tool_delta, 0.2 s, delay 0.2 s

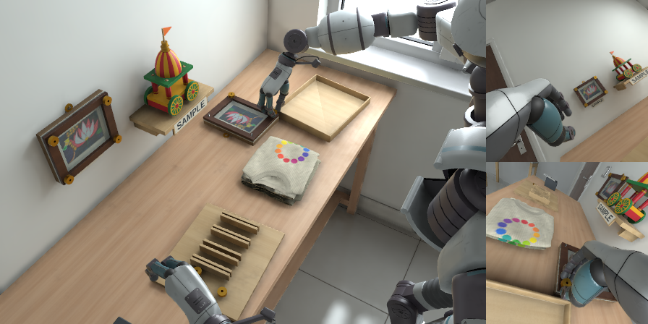R 100 1058 1331, 2 100 0, -79 2 -61, 15, tips 21 40 152, 34 75 154, 9 76 154. L -170 864 517, -56 64 53, 46 77 -44, 24, tips 21 -35 153, 30 -80 155, 6 -80 155. Base. Camera 1112, -1 71 71, 100 1 0

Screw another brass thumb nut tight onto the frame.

R501501500498500551486t503519494i498489497m500491497 L499500501500500500499t500500500m500500500 B500500500
